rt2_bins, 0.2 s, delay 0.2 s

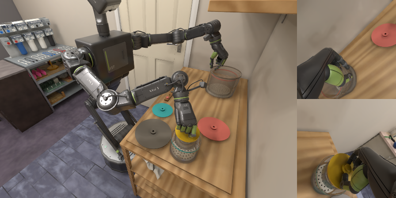R 632 -99 160, 3 -1 -100, 76 -65 3, 15, tips 16 26 106, 17 67 108, 7 45 62, -10 43 56, -22 42 51. L 564 363 259, -17 0 -99, -99 0 17, 3, tips 15 -33 124, 16 -60 126, 7 -43 74, -10 -40 66, -21 -39 60. Base. Camera 751 -480 635, -51 59 -62, 77 63 -3

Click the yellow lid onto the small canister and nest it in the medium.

0 128 128 113 128 128 128 255 128 128 128 128 128 128 128 128 128 128 128 128 128 128 128 128 128 128 128 128 128 245 128 128 128 128 128 128 128 128 128 128 128 128 128 128 128 128 128 128
